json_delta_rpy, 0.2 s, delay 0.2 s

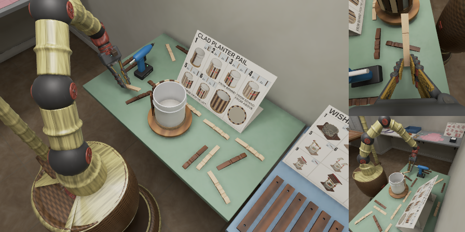R 448 273 61, -2 -55 -83, -100 4 0, 18. Base. Camera 23 -472 1001, 40 38 -83, 69 -72 0

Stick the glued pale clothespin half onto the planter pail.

{"arm": {"position": {"x": -8.6, "y": -41.7, "z": 3.5}, "rotation": {"roll": -13.7, "pitch": -2.0, "yaw": 8.0}, "grip": 0.12}}
